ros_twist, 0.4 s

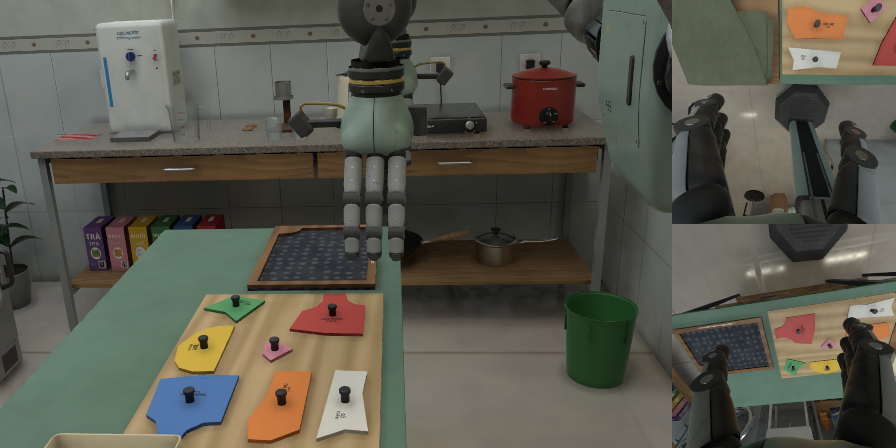R 445 -194 310, 0 0 -100, 0 100 0, 126, tips 0 -75 145, 23 74 147, 0 74 147, -23 74 147. L 436 213 314, 0 0 -100, 0 -100 0, 126, tips 0 76 145, 23 -74 147, 0 -74 147, -23 -74 147. Base. Camera 368 953 570, 15 -93 -33, -99 -14 -4

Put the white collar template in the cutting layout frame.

right_twist: {linear: {x: 0.001, y: 0.001, z: 0.000}, angular: {x: 0.00, y: 0.00, z: 0.00}}
right_gripper: {position: 0.126}
right_thumb: {thumb_x: 0.000, thumb_y: 0.000, thumb_z: 0.000}
right_index: {index_x: 0.000, index_y: 0.000, index_z: 0.000}
right_middle: {middle_x: 0.000, middle_y: 0.000, middle_z: 0.000}
right_ring: {ring_x: 0.000, ring_y: 0.000, ring_z: 0.000}
left_twist: {linear: {x: 0.002, y: 0.002, z: -0.002}, angular: {x: 0.00, y: 0.00, z: 0.00}}
left_gripper: {position: 0.126}
left_thumb: {thumb_x: 0.000, thumb_y: 0.000, thumb_z: 0.000}
left_index: {index_x: 0.000, index_y: 0.000, index_z: 0.000}
left_middle: {middle_x: 0.000, middle_y: 0.000, middle_z: 0.000}
left_ring: {ring_x: 0.000, ring_y: 0.000, ring_z: 0.000}
cmd_vel: {linear: {x: 0.086, y: 0.023}, angular: {z: 0.568}}
